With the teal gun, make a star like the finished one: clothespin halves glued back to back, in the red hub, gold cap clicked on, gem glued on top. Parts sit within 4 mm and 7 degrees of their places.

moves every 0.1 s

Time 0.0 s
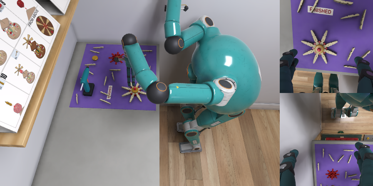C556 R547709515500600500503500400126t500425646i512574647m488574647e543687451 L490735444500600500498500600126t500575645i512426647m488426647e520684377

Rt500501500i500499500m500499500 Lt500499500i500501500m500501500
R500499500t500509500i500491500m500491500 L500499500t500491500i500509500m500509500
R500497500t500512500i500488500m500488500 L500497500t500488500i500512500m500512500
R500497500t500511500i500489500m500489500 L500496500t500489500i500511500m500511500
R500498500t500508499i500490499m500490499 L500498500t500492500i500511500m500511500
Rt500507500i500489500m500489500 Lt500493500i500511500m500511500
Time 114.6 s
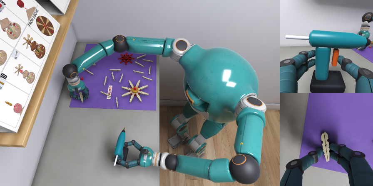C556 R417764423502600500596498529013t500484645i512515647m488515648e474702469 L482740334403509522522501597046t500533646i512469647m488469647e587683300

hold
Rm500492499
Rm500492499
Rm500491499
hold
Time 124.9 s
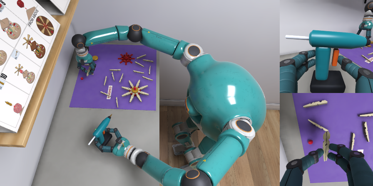C556 R425748459501600500600499496009t500485645i512513647m488510646e496695483 L457740354416509553553501585046t500533646i512469647m488469647e546683287

B502509483
B502509484
B502508485
B502507486
B502506487
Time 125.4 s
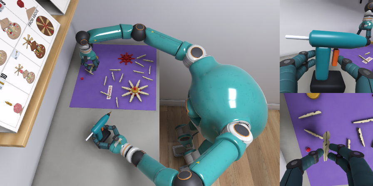C556 R429748465501600500600499490009t500485645i512513647m488509646e501695485 L455740358419509558558501581046t500533646i512469647m488469647e539683286

B501505490
B501504492
B501503494
hold
B500501498
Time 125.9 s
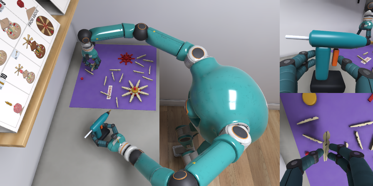C556 R431748468501600500599499487009t500485645i512513647m488509646e503695485 L453740360421509560560501580046t500533646i512469647m488469647e536683286

B500502497
B501504494
B501505491
B502506487
B502507485
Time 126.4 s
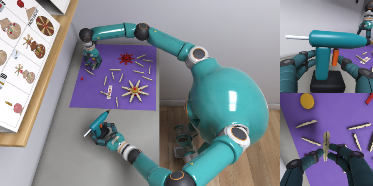C556 R432748470501600500599499485009t500485645i512513647m488509646e505695486 L453740362422509562562501578046t500533646i512469647m488469647e533683286

B502508484
B502509484
B502508485
B502507487
B501506489
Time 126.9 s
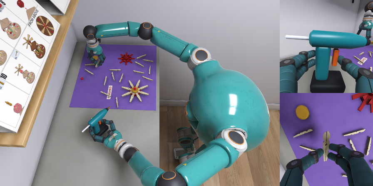C556 R437748476501600500598499479009t500485645i512513647m488509646e510695487 L450740367426509567567501574046t500533646i512469647m488469647e527683286

B501504491
B500502495
B500502496
B500507488
B500515473
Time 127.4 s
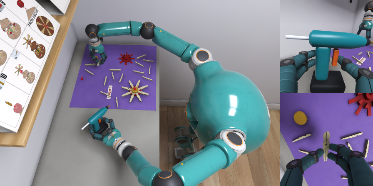C556 R439748479501600499597499477009t500485645i512513647m488509646e513695488 L450740369428509568569501573046t500533646i512469647m488469647e523683286

B500522459
B500528449
B500530445
B500529446
B500525453
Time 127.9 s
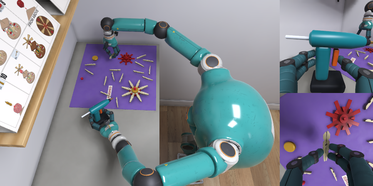C556 R457748492501600499592499461009t500485645i512513647m488509646e533695489 L449740382440509580580501560046t500533646i512469647m488469647e507683289

B500519465
B500511479
hold
hold
hold
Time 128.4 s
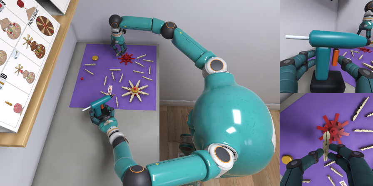C556 R468748498501600499588499452009t500485645i512513647m488509646e541695488 L450740389448509585585501552046t500533646i512469647m488469647e500683290

hold
hold
hold
hold
hold
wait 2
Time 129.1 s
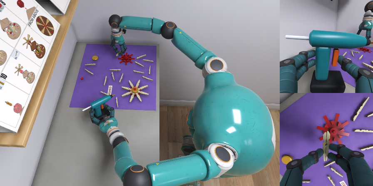C556 R467748498501600499588499452009t500485645i512513647m488509646e541695488 L450740389448509585585501553046t500533646i512469647m488469647e500683290

R503501502500490500500
R507501505500478500500
R511502509500465500500
R513503510500457500500
R515504511500452500500
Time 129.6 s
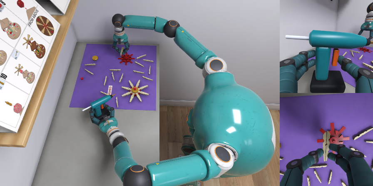C556 R472749502501600500600499507009t500485645i512513647m488509646e545696492 L450740389448509585585501553046t500533646i512469647m488469647e500683290

R515504512501450500500
R515504512501450500500
R515504511500449500500
R516505511500448500500
R515505511501449500500
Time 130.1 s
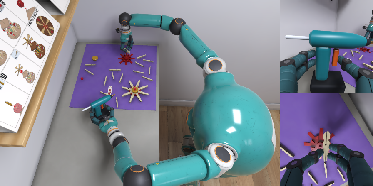C556 R480752508500600500560500580009t500485645i512513647m488509646e554697498 L450740389448509585585501553046t500533646i512469647m488469647e500683290

R515506512501450500500
R515506512501450499500
R515507511501450499500e515499507
R515507511501449499500e515498506
R515507511501452499500e515500506
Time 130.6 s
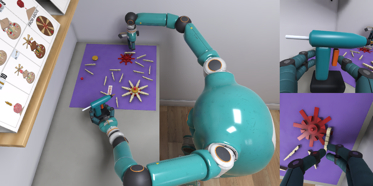C556 R488755515499600501463499593000t500491643i512508645m488506645e562697503 L450740389448509585585501553046t500533646i512469647m488469647e500682290

R513507509501458499500t500502500m500498500e512501505
R509504507500469500500t500497503i500501502m500501502
R505502504500480500500t500499503i500499502m500500502
R503501502500491500500t500500502m500499501
R501500501500497500500t500504500i500496500
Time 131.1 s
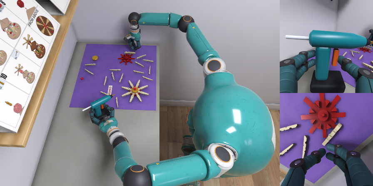C556 R492757518499600501429498570000t500491645i512508647m488505646e567697504 L450740389448509585585501553046t500533646i512469647m488469647e500683290

Rt500501500i500499500m500500501
Rt500503499i500497499m500498500
R500500500500502500500t500504498i500497498m500496498
R498500499500509500500t500500499i500500499m500500499
R495499498500517500500t500492500i500509500m500509500
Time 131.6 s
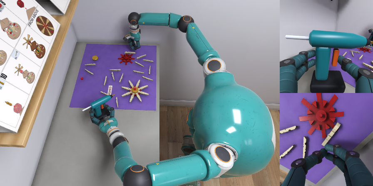C556 R491757518499600501435498576000t500493644i512505645m488504646e566697504 L450740389448509585585501553046t500533646i512469647m488469647e500683290

R492499497499529500500t500487501i500514501m500515501
R490498497499537500500t500488501
R489498497499538500500i500508501
R490498497499534500500m500504500
R494499498499525500500
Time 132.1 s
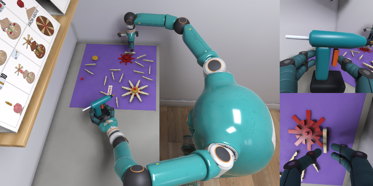C556 R486756516500600500487500599021t500480645i512518647m488518647e560698502 L450740389448509585585501553046t500533646i512469647m488469647e500683290

R497499499500516500500
R498500499500507500500
R499500499500502500500
hold
hold
R499506499501495500500i500499500
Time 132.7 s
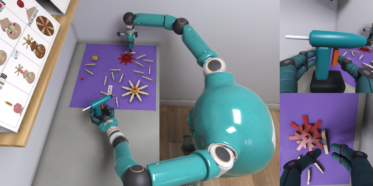C556 R485756516500600500502500600021t500480645i512519647m488519647e559699501 L450740389448509585585501553046t500533646i512469647m488469647e500683290

R497512498501491500500t500503499i500497499m500497499
R498513498500493500500t500502500i500498500m500498500
R499511500500497500500t500503499i500498499m500498499
R500509500t500502500i500498500m500498500
R500508500t500504500i500496500m500496500
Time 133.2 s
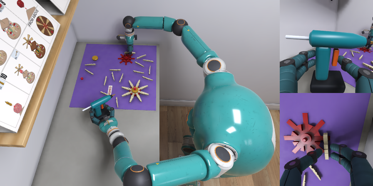C556 R485762515500600500492500600016t500483645i512516646m488517646e558701501 L450740389448509585585501553046t500533646i512469647m488469647e500683290

R500505500t500503501
Rt500503501i500496501m500496501
Rt500504500i500496500m500496500
Rt500505500i500495500m500495500
Rt500505500i500494500m500495500
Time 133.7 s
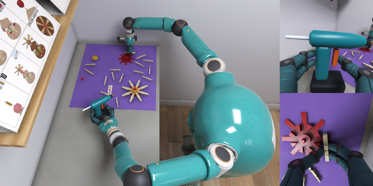C556 R485764515500600500493500600007t500487646i512512647m488512647e558701501 L450740389448509585585501553046t500533646i512469647m488469647e500683290

Rt500501499i500498499m500499499
Rt500504497i500496498m500497498
Rt500508496i500495497m500494497
hold
Ri500495498
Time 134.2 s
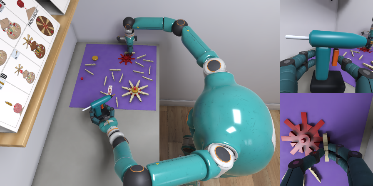C556 R485764515500600500493500600005t500489645i512511647m488511646e558701501 L450740389448509585585501553046t500533646i512469647m488469647e500683290

hold
R500498501
R501492502
R503488503500496500500e503491500
R507491507500486500500
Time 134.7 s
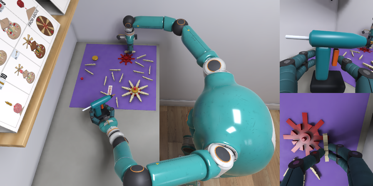C556 R485761515500600500492500600005t500489645i512511647m488511646e559700501 L450740389448509585585501553046t500533646i512469647m488469647e500682290

R512497510500475500500
R517501514500465499500
R518501515500462499500
R515501512500467500500
R511502508500476500500
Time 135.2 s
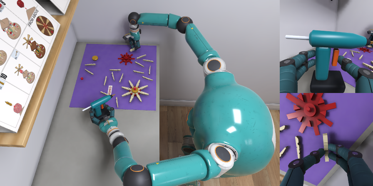C556 R493760522500600500438500578005t500489645i512511647m488511646e566699504 L450740389448509585585501553046t500533646i512469647m488469647e500682291

R506505505500487500500
R503507503
R501507501
R500507500t500504499i500496499m500496499
Rt500501500i500499500m500499500
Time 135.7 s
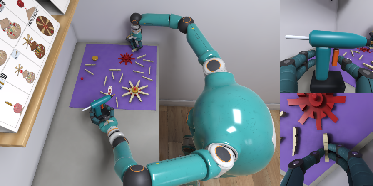C556 R494764524500600500429500571005t500488645i512511647m488511646e567700505 L450740389448509585585501553046t500533646i512469647m488469647e500682291

R500501500t500499500i500501500m500501500
Rt500498500i500503500m500503500
Rt500497500i500504500m500504500
Rt500495500i500506500m500506500
Rt500491500i500509500m500508500
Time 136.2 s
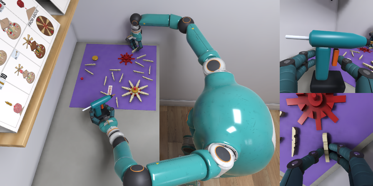C556 R494764524500600500429500571013t500485646i512515647m488515647e567700505 L450740389448509585585501553046t500533646i512469647m488469647e500682291

Rm500507500
hold
hold
hold
R502500498
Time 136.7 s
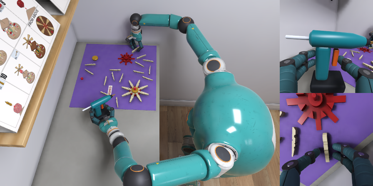C556 R494764524500600500429500571027t500477645i512522647m488522647e567700505 L450740389448509585585501553046t500533646i512469647m488469647e500682291

R503500497
R504500496
R504500496
R505497495
R505494495t500501500i500498500m500499500
